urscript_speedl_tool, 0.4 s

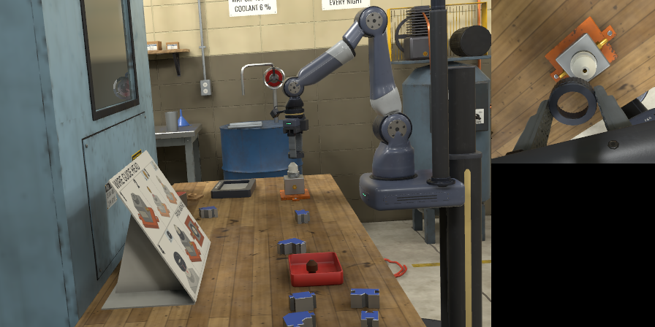R 153 318 2101, 0 100 -1, 40 1 91, 53. Base. Camera 476, -1 16 99, 100 7 0

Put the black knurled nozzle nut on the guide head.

speedl(in_tool([0.048, 0.049, 0.058, -0.01, -0.01, -0.21]), a=5)
rq_move(155)
set_base([0.000, 0.000, 0.000])
